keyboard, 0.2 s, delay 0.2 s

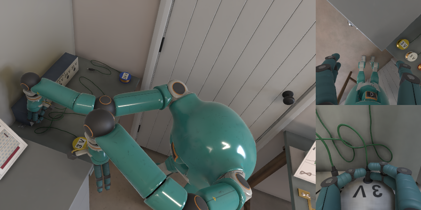R -346 953 650, 0 100 0, -25 0 -97, 5, tips 0 -13 128, 12 8 130, -12 10 131. L -41 713 331, 0 100 0, -39 0 92, 126, tips 0 75 145, 12 -74 147, -12 -74 147. Base. Camera 986, 16 75 65, 98 -21 0

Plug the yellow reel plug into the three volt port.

R> z18
